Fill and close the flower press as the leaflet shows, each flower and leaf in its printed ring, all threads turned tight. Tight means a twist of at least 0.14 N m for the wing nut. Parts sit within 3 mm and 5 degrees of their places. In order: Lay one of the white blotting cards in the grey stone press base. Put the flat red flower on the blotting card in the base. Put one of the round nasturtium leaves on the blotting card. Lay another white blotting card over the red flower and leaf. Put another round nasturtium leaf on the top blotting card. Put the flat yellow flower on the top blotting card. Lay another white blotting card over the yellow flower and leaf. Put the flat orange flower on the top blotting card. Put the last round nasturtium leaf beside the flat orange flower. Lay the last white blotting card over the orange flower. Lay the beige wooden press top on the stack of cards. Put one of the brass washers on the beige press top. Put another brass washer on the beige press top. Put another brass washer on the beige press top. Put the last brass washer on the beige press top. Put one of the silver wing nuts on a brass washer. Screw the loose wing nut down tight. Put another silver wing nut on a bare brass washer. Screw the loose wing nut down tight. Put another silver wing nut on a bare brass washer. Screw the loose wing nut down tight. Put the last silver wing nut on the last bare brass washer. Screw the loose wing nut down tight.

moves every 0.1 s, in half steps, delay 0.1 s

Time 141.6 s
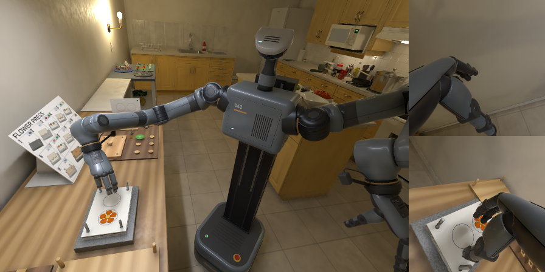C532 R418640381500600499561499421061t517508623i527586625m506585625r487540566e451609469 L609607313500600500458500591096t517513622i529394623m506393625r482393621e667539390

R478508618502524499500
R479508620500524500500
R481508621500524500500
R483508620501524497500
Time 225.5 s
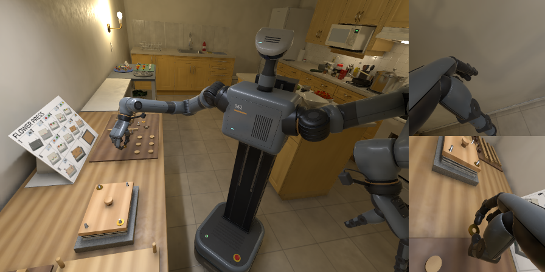C532 R405649447500600500470500405008t517528608i525561609m506544566r487541559e482619519 L610607312500600500458500591096t517513622i529394623m506393625r482393621e668540390

R504486375498488501500
R506486376498488501500
R506484376498488501500
R508484375498486501500
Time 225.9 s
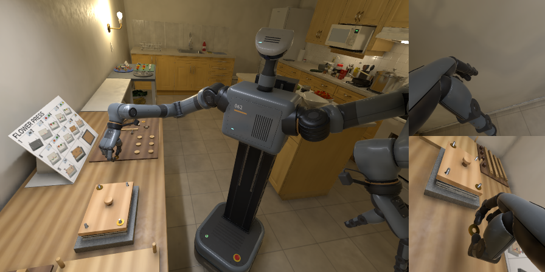C532 R406646420500600500479500402008t517528608i525561609m506544566r487541559e469618507 L610607312500600500458500591096t517513622i529394623m506393625r482393621e668540390

R510486374498486501500
R510486374500488500500
R510484374500488500500i500495498m500501499r500501499
R512484373498486501500
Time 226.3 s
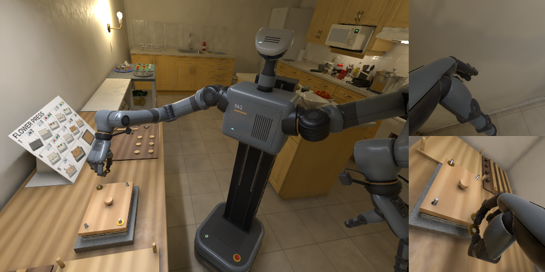C532 R407643393500600500488500401008t517528608i525561609m506544566r487541559e458616488 L610607312500600500458500591096t517513622i529394623m506393625r482393621e668540390

R515486375496486502500
R515486375498488501500
R515486375498488501500
R515486375498486501500
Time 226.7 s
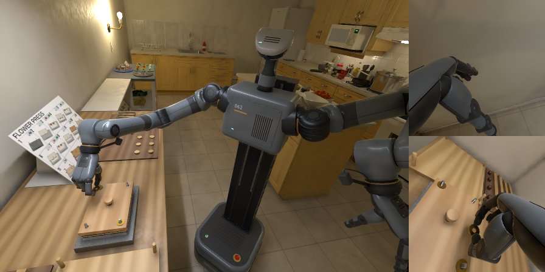C532 R410639367500600500498500400008t517528608i525561609m506545565r487542558e453613465 L610607312500600500458500591096t517513622i529394623m506393625r482393621e668540390

R514492383498488501500
R510510416498492501500
R508528451498494501500
R503526481
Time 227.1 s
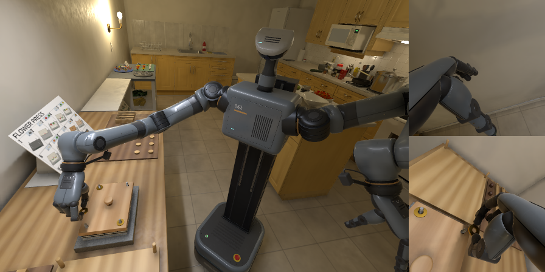C532 R412638343500600500506500400008t517528608i525561609m506545565r487542558e454606442 L610607312500600500458500591096t517513622i529394623m506393625r482393621e668540390

Rt501502499
Rt501501499i500496497m500500501r500500501
Rt500501499i500497498m500499502r500499502
Rm500499503
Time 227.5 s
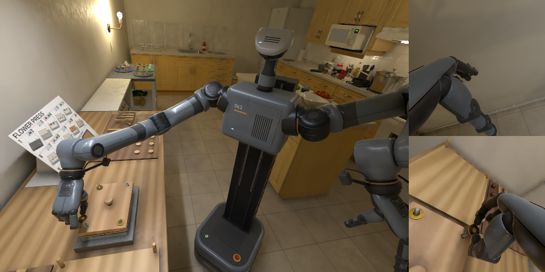C532 R412641341500600499507499400008t517528608i525561609m506545565r487542558e456606439 L610607312500600500458500591096t517513622i529394623m506393625r482393621e668540390

Rr500499502
R500502500
R502514499
R504526498
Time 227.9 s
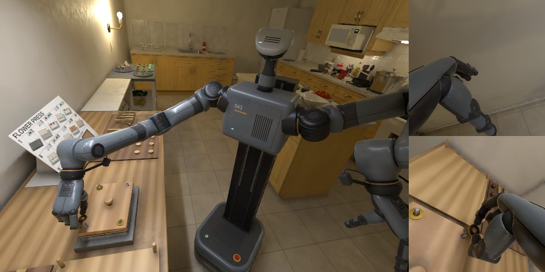C532 R413641341500600499507499400008t517528608i525561609m506544568r487541560e456606439 L610607312500600500458500591096t517513622i529394623m506393625r482393621e668540390

R502528499
R502520499
R500510500
R500504500
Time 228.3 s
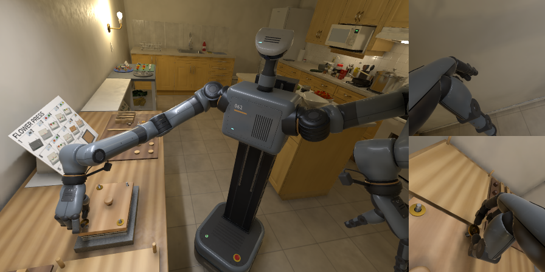C532 R413647341500600499507499400008t517528608i525561609m506544568r487541560e457608439 L610607312500600500458500591096t517513622i529394623m506393625r482393621e668540390

hold
hold
R499504503501502502500
R499508503
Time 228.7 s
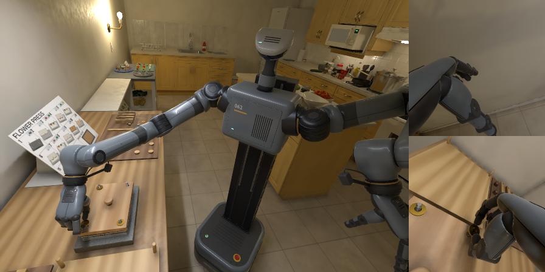C532 R413647341500600499507499400008t517528608i525561609m506544568r487541560e457608439 L610607312500600500458500591096t517513622i529394623m506393625r482393621e668540390

R499512503
R500514500
R500518500
R500516500
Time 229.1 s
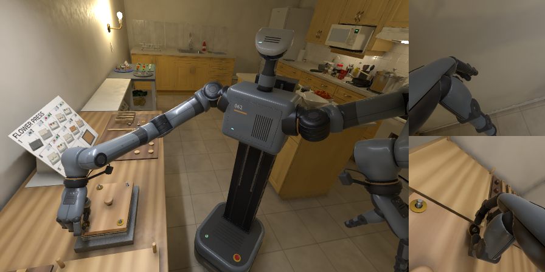C532 R413650341499600500506500400008t517528608i525561609m506544568r487541560e457609439 L610607312500600500458500591096t517513622i529394623m506393625r482393621e668540390

R500510500
hold
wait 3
Ri500498499m500500501
R500498500t500501500i500499500m500500501
